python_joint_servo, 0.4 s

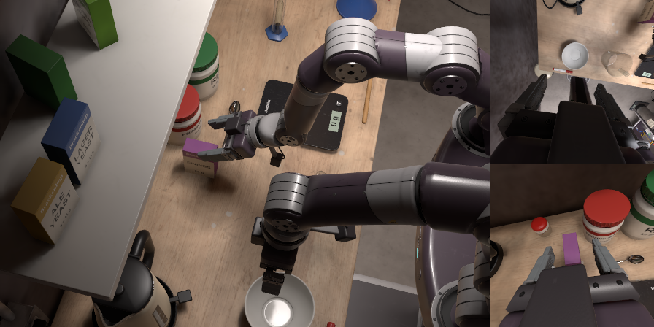R joints -8 56 20 96 10 -44 -2, 602 -138 145, 79 -1 -61, -1 -100 0, 75. L joints 0 12 -3 116 0 55 0, 395 189 409, 0 0 -100, 0 -100 0, 94. Torso joints 910. Camera 397 540 1397, 8 -45 -89, -97 -24 3
right.servo_j([-0.143, 0.983, 0.349, 1.668, 0.172, -0.776, -0.034])
right.gripper.move(0.075)
left.servo_j([0.000, 0.208, -0.055, 2.029, 0.000, 0.960, 0.000])
left.gripper.move(0.094)
torso.move(0.910)

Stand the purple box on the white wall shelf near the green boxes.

right.servo_j([-0.147, 1.064, 0.344, 1.591, 0.177, -0.775, -0.035])
left.servo_j([0.000, 0.209, -0.055, 2.027, 0.000, 0.961, 0.000])
